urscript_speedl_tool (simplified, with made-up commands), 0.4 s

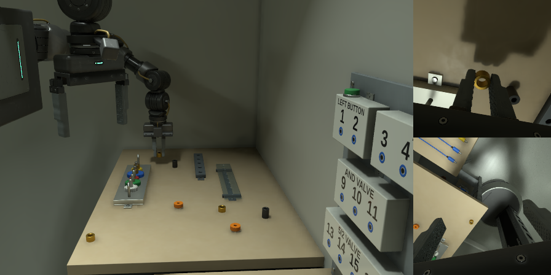R -198 161 671, 0 100 0, -64 0 -77, 110. L -185 469 1459, 0 100 0, 100 0 6, 21. Base. Camera 517, 0 27 96, 100 0 0

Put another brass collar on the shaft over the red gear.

right: speedl(in_tool([0.000, 0.000, 0.000, 0.00, 0.00, 0.00]), a=5)
right: rq_move(0)
left: speedl(in_tool([-0.200, -0.072, -0.055, 0.00, 0.00, 0.00]), a=5)
left: rq_move(255)
set_base([0.000, 0.000, 0.000])
